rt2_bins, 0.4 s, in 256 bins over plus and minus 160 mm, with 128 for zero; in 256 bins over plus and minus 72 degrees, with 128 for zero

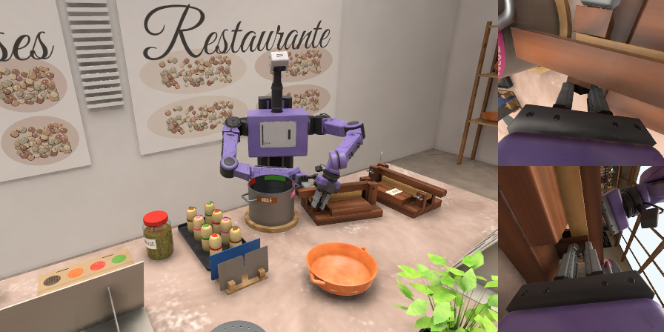R 542 105 81, 98 19 0, -1 2 100, 18. L 654 127 77, 8 -35 -93, -19 91 -36, 28. Base. Camera 1898 -143 752, -93 -1 -37, 0 100 -3

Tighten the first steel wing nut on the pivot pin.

0 128 128 127 96 123 129 255 127 128 128 128 129 128 255 128 128 128
